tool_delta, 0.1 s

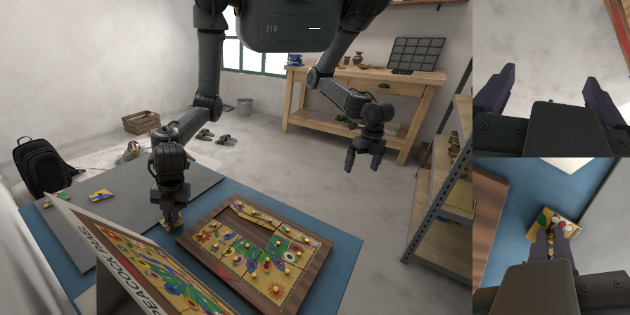R -187 469 477, -14 99 10, -99 -15 3, 11. L 465 444 705, 0 100 0, -99 0 -12, 94. Base. Camera 496, 0 49 87, 100 0 0

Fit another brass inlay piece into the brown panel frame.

R500500494500500500489 L500500500
